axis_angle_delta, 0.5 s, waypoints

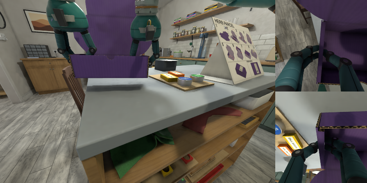R 536 -103 207, 31 -7 -95, 7 100 -5, 4, tips 0 -7 144, 12 15 144, -12 14 145. L 546 110 226, 32 0 -95, -4 -100 -2, 3, tips 0 9 144, 12 -10 146, -12 -11 146. Base. Camera 193 -16 250, 91 -16 -38, -17 -98 0

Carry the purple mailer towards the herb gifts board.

right position: 3.4 -2.7 -1.9; rotation: -0.24 -0.97 0.00 0.5; gripper: 0.0; thumb: 0.0 1.8 -1.0; index: 0.0 -1.4 -0.6; middle: 0.0 -1.3 -0.5
left position: 3.2 -2.6 -1.8; rotation: -0.86 -0.52 0.01 0.7; gripper: 0.0; thumb: 0.0 -2.7 -1.7; index: 0.0 2.5 -1.4; middle: 0.0 2.4 -1.2
base: 0.0 0.0 0.0
